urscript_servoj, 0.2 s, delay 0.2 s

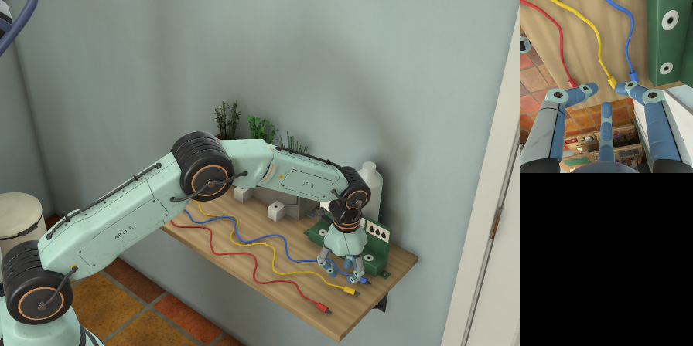R joints 8 50 65 2 56 16, 630 -85 75, 4 1 -100, 90 -42 3, 30, tips 0 -23 147, 20 11 147, -20 11 147. Torso joints 292. Base. Camera -115 -1028 1290, 38 69 -62, 87 -49 0
servoj([0.1376, 0.8677, 1.1375, 0.0377, 0.9853, 0.2817])
rq_move(202)
set_thumb([0.000, -0.023, 0.147])
set_index([0.020, 0.011, 0.147])
set_middle([-0.020, 0.011, 0.147])
set_torso([0.292])
set_base([0.000, 0.000, 0.0000])

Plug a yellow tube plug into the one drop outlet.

servoj([0.1613, 0.9392, 1.0411, 0.0629, 1.0040, 0.2373])
rq_move(201)
set_index([0.020, 0.012, 0.147])
set_middle([-0.020, 0.012, 0.147])
